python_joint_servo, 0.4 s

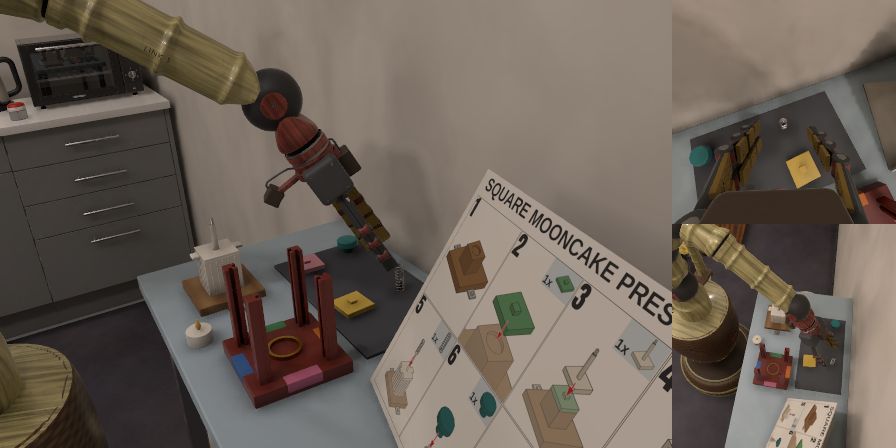R joints 5 1 24 98 0 27 0, 675 -55 88, 50 -4 -87, -9 -100 0, 72. Torso joints 63. Camera 422 -817 486, 22 89 -41, 96 -27 -7
arm.servo_j([0.088, 0.015, 0.423, 1.712, 0.004, 0.466, 0.005])
arm.gripper.move(0.072)
torso.move(0.063)

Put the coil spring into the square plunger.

arm.servo_j([0.085, 0.029, 0.429, 1.705, -0.001, 0.453, 0.011])
arm.gripper.move(0.038)
